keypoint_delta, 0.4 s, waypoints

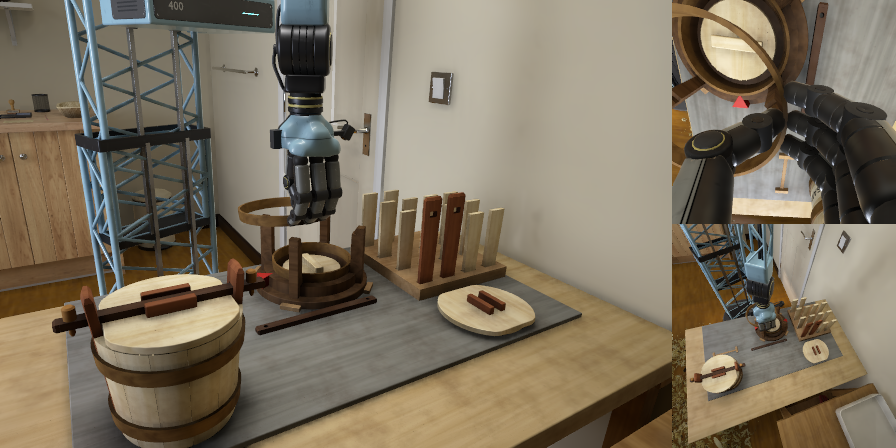R -47 269 816, 1 100 0, 54 -1 -84, 0, tips 0 -10 175, 30 7 177, 0 11 177, -30 6 177. Base. Camera 471, 1 34 94, 100 -3 0

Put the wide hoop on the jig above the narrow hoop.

R552515520498501505501501496t500517491i500492496m500491496r500491496 B500500500
